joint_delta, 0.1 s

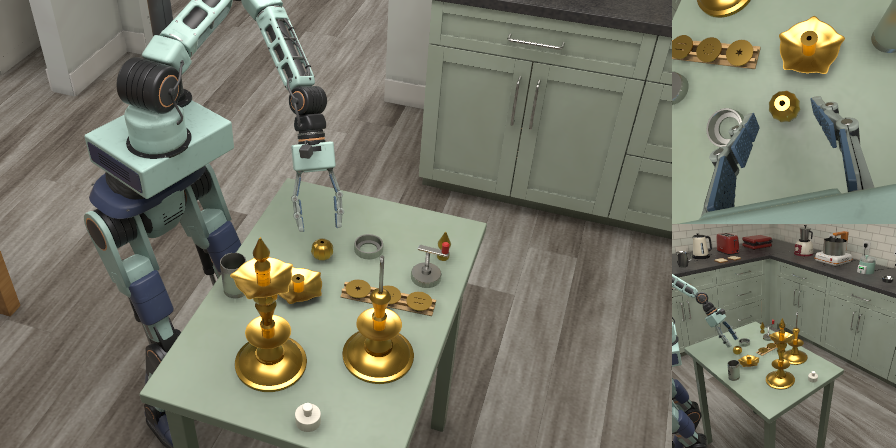R joints -105 67 -64 131 62 25 41, 381 165 883, 44 -36 -82, -64 -77 -1, 75. Torso joints 408. Base. Camera 1396 -890 2132, -51 56 -65, 74 67 -1

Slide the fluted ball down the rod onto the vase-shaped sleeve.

R487513500499507511511500 T501 B500500500
